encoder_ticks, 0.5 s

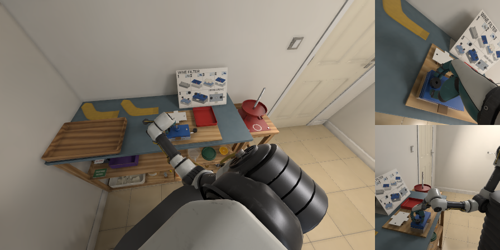R joints 17 -1 87 -25 -75 41, 519 -286 892, 0 2 -100, 76 -65 -1, 37, tips 15 21 125, 23 73 126, 7 73 126, -10 40 66, -21 39 59. Torso joints 440. Base. Head -41 50. Camera 50 -53 1539, 49 -42 -76, -65 -76 0
2237,2035,3036,1769,1195,2520,37,15,21,125,23,73,126,7,73,126,-10,40,66,-21,39,59,440,0,0,2048,1585,2614

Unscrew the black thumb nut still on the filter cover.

2389,1980,2772,1566,973,3070,37,16,20,125,23,73,126,7,73,125,-10,40,66,-22,39,59,440,0,0,2048,1585,2614
